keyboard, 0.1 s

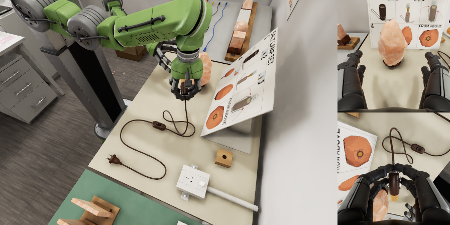R 42 420 378, 0 100 0, -100 0 0, 2, tips 18 -9 147, 18 9 147, -18 20 148, -18 -20 149. L 19 460 636, 86 34 -37, -40 0 -92, 126, tips 18 74 147, 18 -74 147, -18 -74 147, -18 74 147. Base. Camera 590, -3 82 58, 100 4 0

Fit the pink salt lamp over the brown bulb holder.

R> x1 L> d16 f6 s6
